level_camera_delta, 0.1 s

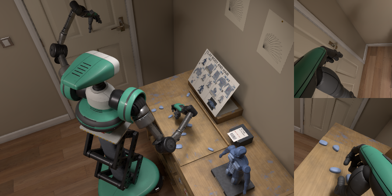R 61 1553 1226, -34 94 7, -32 -18 93, 16, tips 17 25 107, 17 69 108, 6 44 75, -10 40 66, -22 39 59. L -436 1004 1579, 0 100 0, -47 0 -88, 96, tips 15 12 123, 21 -106 124, 4 -106 125, -13 -107 122, -28 -104 102. Base. Camera 1633, -6 74 67, 100 9 0

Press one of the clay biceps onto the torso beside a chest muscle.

R484519525490480490500i500499500m500499500r500500500l500500500 L500500500500500500500 B500500500
